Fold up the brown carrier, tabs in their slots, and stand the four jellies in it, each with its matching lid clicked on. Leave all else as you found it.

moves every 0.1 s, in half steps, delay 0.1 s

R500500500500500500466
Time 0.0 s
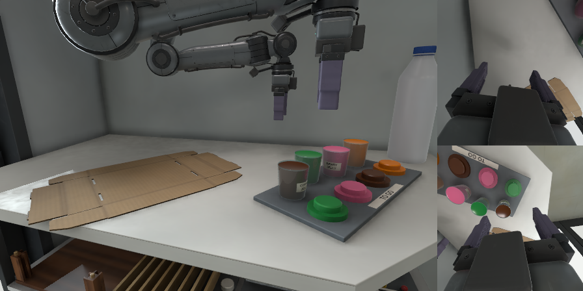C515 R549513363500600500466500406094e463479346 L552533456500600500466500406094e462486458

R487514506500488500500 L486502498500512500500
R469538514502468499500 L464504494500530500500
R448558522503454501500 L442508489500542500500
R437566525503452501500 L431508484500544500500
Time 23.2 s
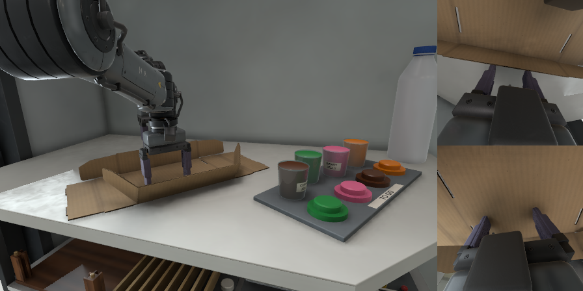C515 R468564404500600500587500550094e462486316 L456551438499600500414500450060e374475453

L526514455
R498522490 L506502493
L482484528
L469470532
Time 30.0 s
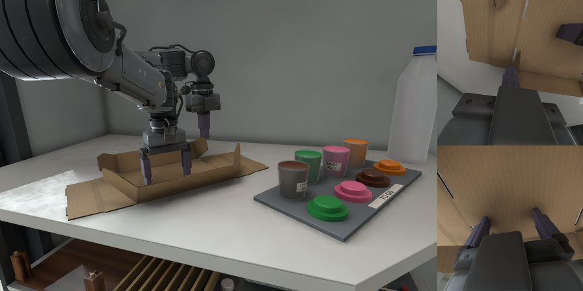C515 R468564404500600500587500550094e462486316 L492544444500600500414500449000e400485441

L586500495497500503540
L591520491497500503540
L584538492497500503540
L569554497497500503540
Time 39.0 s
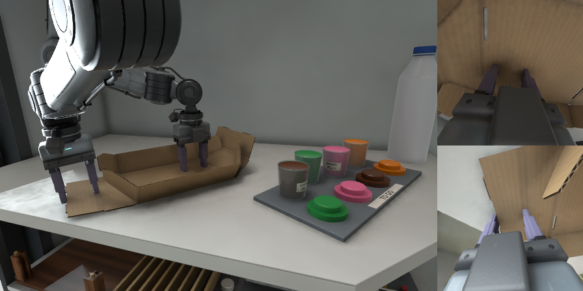C515 R423561383506600504586493551054e478484315 L483564426501600500413500450053e397485439

R530468513
R536470516
R539474517
R540482519
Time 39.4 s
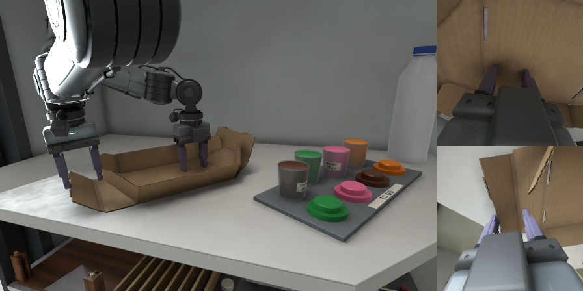C515 R426554384505600503586494551054e479483312 L483564426501600500414500450053e397485439

R531490514501500497500 L487524501
R485498487497500503500
R432504459493500510500
R404506445
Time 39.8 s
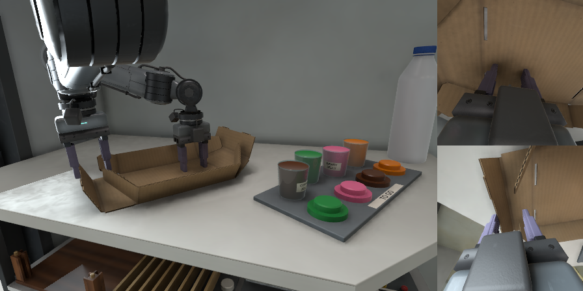C515 R429550385503600502586496551053e476483309 L483564426500600500414500450053e396485439

R405516447
R433546460500500500500
R459568477
R491548495
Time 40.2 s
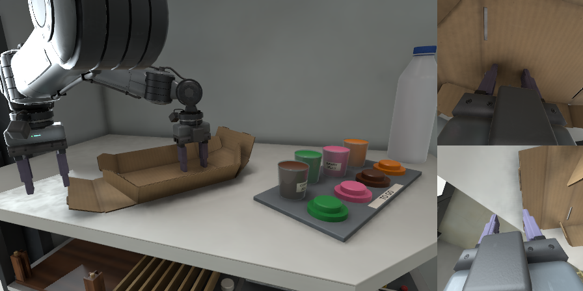C515 R410556375501600500586499551053e475484314 L483564426500600499414500450053e397485439

R515512509
R526482512
R526464514
R533460520
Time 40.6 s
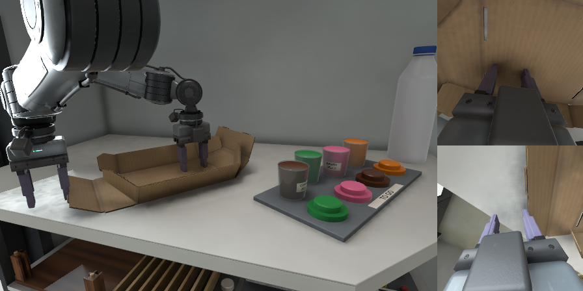C515 R411560375500600500586500551052e474484313 L483564426500600499414500450053e397485439

R536460521
R537456523
R538452524
R543454526
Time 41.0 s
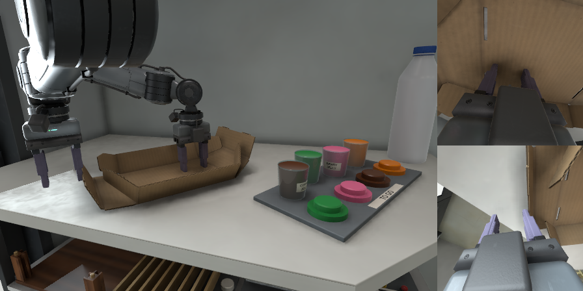C515 R418551379500600500586500551053e474484309 L483564426500600500414500450053e397485439

R546458527
R547468529
R547480531
R547492529
